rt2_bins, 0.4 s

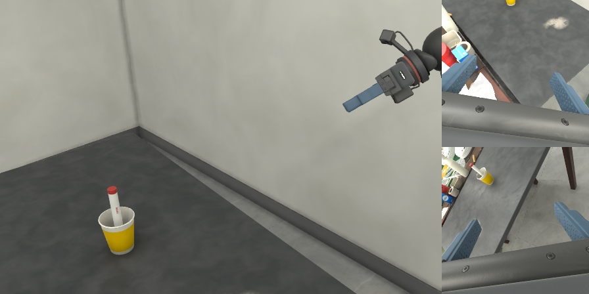R 502 -696 978, 85 7 -52, -15 -92 -37, 110. L 912 32 1004, 6 -81 -58, -97 10 -23, 110. Camera 679 179 1326, 10 -89 -45, -100 -8 -5

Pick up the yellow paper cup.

0 165 141 122 130 123 138 0 128 128 128 128 128 128 0
